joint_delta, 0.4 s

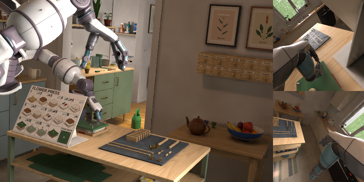R joints 96 105 -40 124 -79 88 -157, 392 -514 532, 1 -1 -100, 100 0 1, 119, tips 21 -14 152, 30 130 154, 6 130 155. L joints 112 70 -122 119 89 -31 -14, 554 251 71, 0 0 -100, -53 85 0, 2, tips 25 -41 133, 27 -72 135, 9 -55 85. Torso joints 532. Base. Camera 69 -1783 687, 34 92 -18, 94 -33 8

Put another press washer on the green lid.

Rt500500500i500500500m500500500 L490496499496493508501498t501497499i500502499m500500499 B500500500
